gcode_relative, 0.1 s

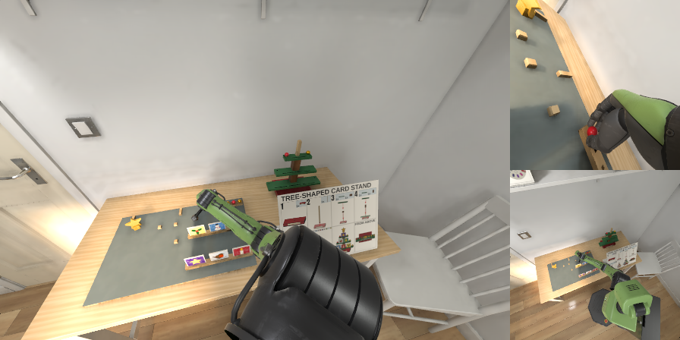R 573 -446 37, 0 -31 -95, 95 -30 10, 14, tips 15 31 124, 24 60 126, 6 60 125, -10 40 60. Base. Head -60 39. Camera 92 -75 719, 39 -68 -63, -87 -50 0

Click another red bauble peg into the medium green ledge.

G91 G1 X0.1 Y0.0 Z3.5 A0.0 B0.0 C0.0 S0.6
M100 (index) -0.6 -0.9 -0.1
